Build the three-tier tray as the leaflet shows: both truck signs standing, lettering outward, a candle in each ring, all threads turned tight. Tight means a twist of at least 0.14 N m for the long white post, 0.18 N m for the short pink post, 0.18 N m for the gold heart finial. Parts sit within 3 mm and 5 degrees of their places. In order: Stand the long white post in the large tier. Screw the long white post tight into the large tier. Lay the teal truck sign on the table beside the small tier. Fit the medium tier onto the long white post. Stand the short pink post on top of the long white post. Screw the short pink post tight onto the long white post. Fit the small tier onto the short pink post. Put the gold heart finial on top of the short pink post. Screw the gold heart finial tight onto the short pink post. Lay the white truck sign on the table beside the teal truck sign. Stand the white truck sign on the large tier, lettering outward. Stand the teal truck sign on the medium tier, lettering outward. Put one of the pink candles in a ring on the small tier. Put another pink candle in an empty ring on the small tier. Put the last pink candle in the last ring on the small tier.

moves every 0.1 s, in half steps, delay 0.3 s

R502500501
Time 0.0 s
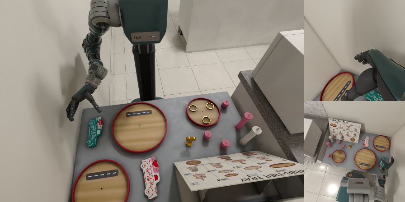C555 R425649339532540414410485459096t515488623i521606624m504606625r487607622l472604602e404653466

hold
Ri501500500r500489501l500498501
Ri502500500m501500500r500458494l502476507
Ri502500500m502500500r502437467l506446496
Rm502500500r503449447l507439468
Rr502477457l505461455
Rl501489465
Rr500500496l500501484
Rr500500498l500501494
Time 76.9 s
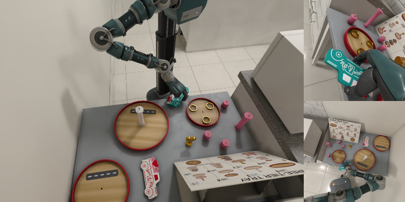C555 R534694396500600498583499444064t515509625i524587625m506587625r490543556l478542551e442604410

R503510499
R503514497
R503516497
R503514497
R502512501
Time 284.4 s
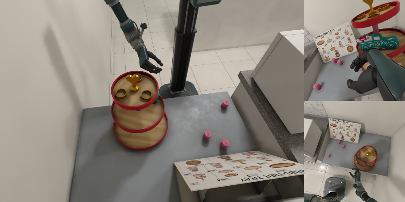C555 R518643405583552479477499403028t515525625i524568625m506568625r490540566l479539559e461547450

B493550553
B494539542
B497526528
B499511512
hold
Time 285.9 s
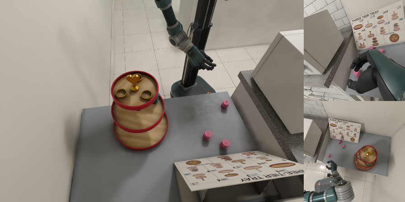C555 R575644410586552501502499400028t515525625i524568625m506568625r490540566l479539559e504547440

R472546416506522508500
R469550407506522508500
R472552404503522510500i500502500
R472552404501522509500
R471552405502522507500
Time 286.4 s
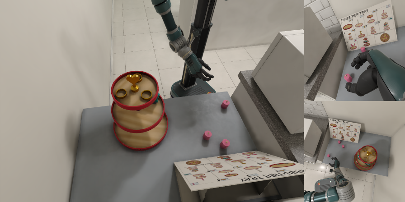C555 R570652394582556491487503401049t515515625i524578625m506579625r490540566l479539559e502556440

R472552404502522507500
R474554404502522507500
R476556405500524506500
R480556406498524506500
R484554412498522506500
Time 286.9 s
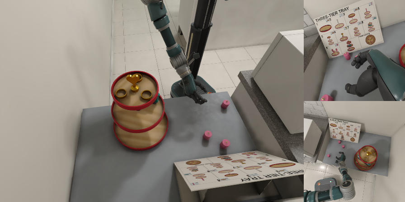C555 R562667367576561478468504405051t515514625i524579625m506580625r490540566l479539559e502575440

R490550420496520505500
R498544438496518505500
R504534457496514505500
R505518479
R504506495499504502500
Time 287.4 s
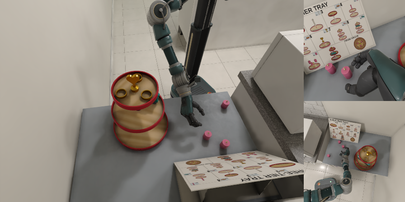C555 R557681344568563463451502413051t515514625i524579625m506580625r490540566l479539559e511598437

hold
hold
R513510494
R525524483e531528483
R534532480e541536478
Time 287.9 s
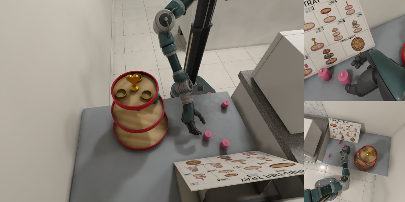C555 R558685339565564459447501415051t515514625i524579625m506580625r490540566l479539559e514601436

R533528480e543534481
R528526486e537528485
R522518493e530520487
R512508496
hold
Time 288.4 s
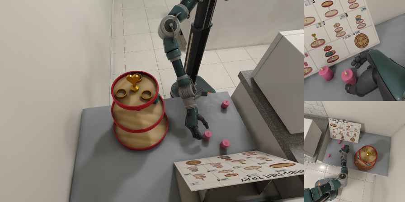C555 R564692334565564459447500415051t515514625i524579625m506580625r490540566l479539559e523608431

hold
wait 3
R501494503
hold
hold
R502496505
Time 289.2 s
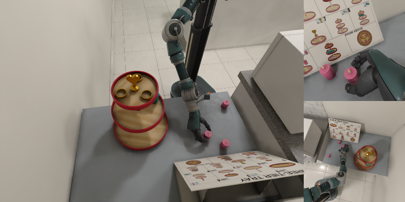C555 R566694333565564459447500415051t515514625i524579625m506580625r490540566l479539559e525609431

hold
Rt500503500i500497500m500497500
Rt500506500i500495500m500495500
R501496503i500495500m500495500
Rt500505500i500495500m500495500
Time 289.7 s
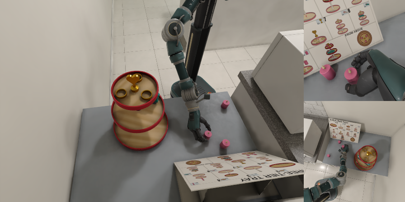C555 R566693333565564459447500415050t515515625i524579625m506579625r490540566l479539559e524609431

Rt500505500i500495500m500495500
Ri500495500m500495500
Rt500505500i500495500m500495500
Rt500500499i500495500m500495500
Rt500504499i500499499m500499499
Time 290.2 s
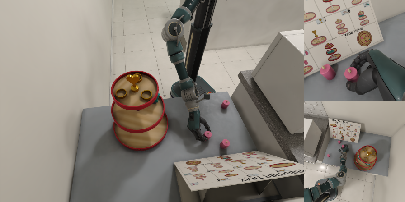C555 R566693333565564459447500415033t515522625i524570626m506570626r490540566l479539559e524609431

Rt501509498i500498499m500498499r500500498l500500499
Rt501515497i499497499m500497498r500500497l501500497
Rt501513497i499495499m500495498
R503494503t501511498i499494499m500494498r500500497l501501497
R503484503r500500497l500500498
R501472503r500500497l500500498
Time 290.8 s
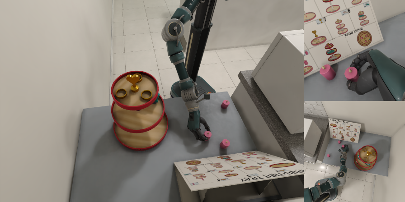C555 R566693333565564459447500415031t515524624i524570625m507570625r490540564l479539557e524609431

R501462503r500500497l500500498
R503460503e485464488
R503472503r500501497l500501498
R501486503
hold
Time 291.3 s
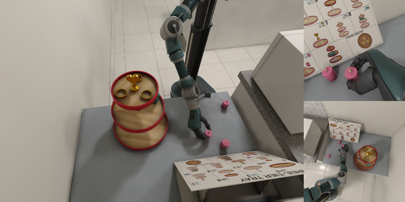C555 R566688333565564459446500416031t515524624i524569625m507569625r490540560l479540554e521603429

Rr499501498l500501498
R499498504
R487498502500502500500
R470494507499504502500r500502499
R454476529499506502500
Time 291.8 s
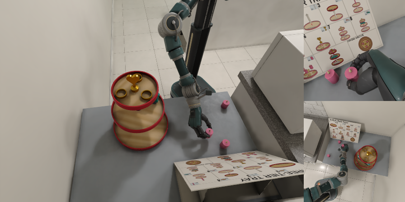C555 R566686333565564459447500415031t515524624i524569625m507569625r490541556l478541551e520601429

R445456555500508500500
R438444574500508500500
R440440581500506500500
R443440580500504500500
R443438578500504500500
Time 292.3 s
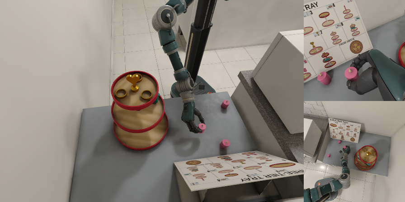C555 R553679342562565456442500419031t515524624i524569625m507569625r490543556l478542551e510590434

R443438578
R441436577499502497500
R441436577501502498500
R440436575500502500500
R440436575
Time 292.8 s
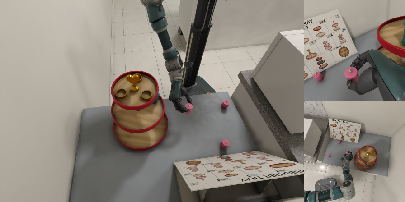C555 R537663362560565453439500421031t515524624i524569625m507569625r490543556l478542551e501565442

R439436572
R438434569e503422539
R436434569500500500500e508424539
R435432566e513428536
R435432564
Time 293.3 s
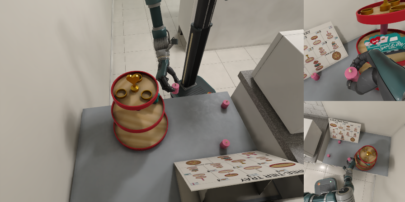C555 R521646381559565453438500422031t515524624i524569625m507569625r490543556l478542551e501541450

R433432559
R428432553500498500500
R425430546
R422428536500496500500
R420426523500494500500
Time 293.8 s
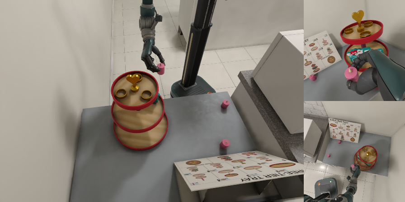C555 R503629397559565453438499422031t515524624i524569625m507569625r490543556l478542551e506523459

R416430505500494500500
R417438476500494500500
R423448448500494500500
R436464421500494500500
R451478405500494500500
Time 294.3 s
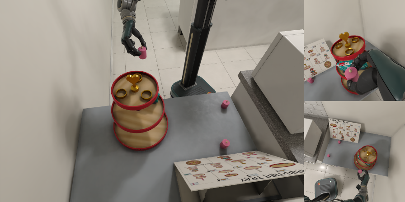C555 R482611400561565455442499419031t515524624i524569625m507569625r490543556l478542551e510516460

R463490394
R473500389500498500500
R483508390
R488510394
R492512406497500501500
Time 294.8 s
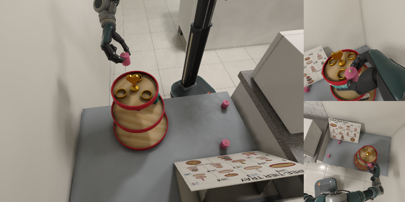C555 R469605376564565460446500416031t515524624i524569625m507569625r490543556l478542551e507527450

R495512422
R498510446
R499504466
R503502478
R504502482
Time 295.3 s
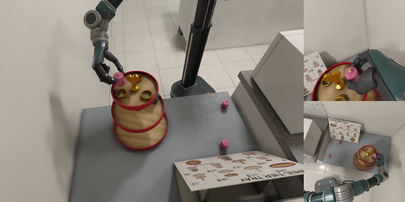C555 R466609353564566460447500415031t515524624i524569625m507569625r490543556l478542551e505544441

R502504482
R501502484
R501502492500502500500
hold
hold
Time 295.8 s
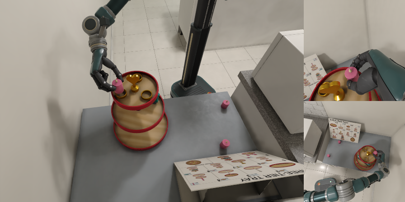C555 R465610347564565460447500415031t515524624i524569625m507569625r490543556l478542551e504551439

hold
hold
R507498505
R510498508
hold
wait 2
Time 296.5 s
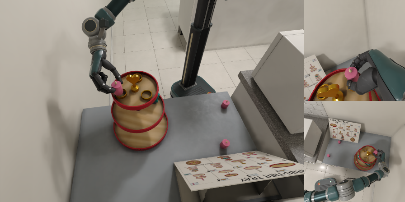C555 R465610346564565459446500416031t515524624i524569625m507569625r490543556l478542551e505551439

R510502508
R514504509
R512500508
hold
R504498506
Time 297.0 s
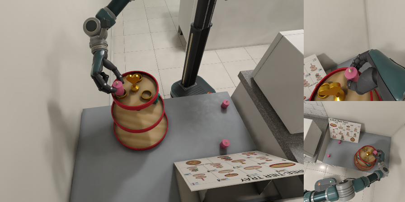C555 R467611347564565459446500416031t515524624i524569625m507569625r490543556l478542551e505549439

hold
hold
R505504504
R504510506
R504512506
R502510505
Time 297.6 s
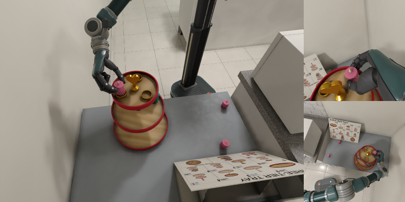C555 R467611347564565459446500416031t515524624i524569625m507569625r490543556l478542551e505549439

R504510506
R504508506
R504504506
hold
hold
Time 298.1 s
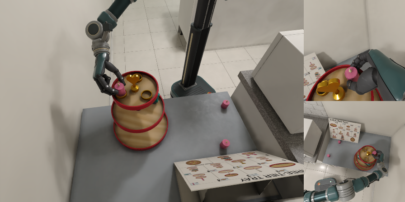C555 R467614347564565459446500416031t515524624i524569625m507569625r490543556l478542551e504551439

Rt501508499i500496499m499496499
Rt500503500i500499500m500499500
Rt500499500i500501500m500501500
Rt500499500i500501500
Rt500498500i500502500m500502500
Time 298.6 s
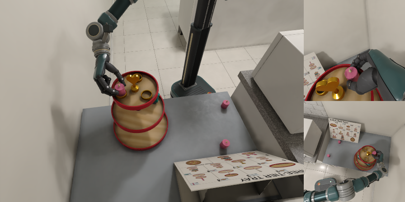C555 R467615347564565459446500416032t515523625i524570625m506570625r490543556l478542551e504551439

Rt500498500i500502500m500503500
Rt500495500i500506500m500506500r500499501l500499501
Rt500495500r500499502
Rr500498506l500499504
Rr500499504
R502496505r500497505l501499506
R494486511r500498503
